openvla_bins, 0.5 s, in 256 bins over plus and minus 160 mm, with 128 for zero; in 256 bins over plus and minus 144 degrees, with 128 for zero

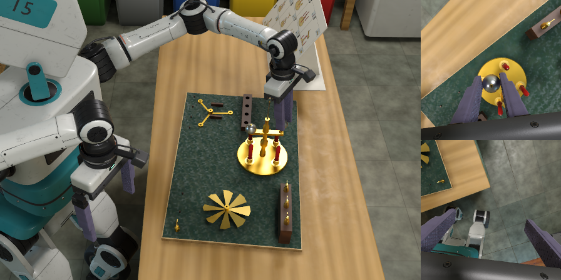R -208 147 1156, -2 69 72, -47 63 -62, 128. L 210 -52 1589, 10 74 66, -56 59 -58, 32. Base. Camera 2137, 2 -69 -72

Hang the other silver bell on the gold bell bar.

128 128 128 128 128 128 255 127 143 143 128 128 128 54 128 128 128
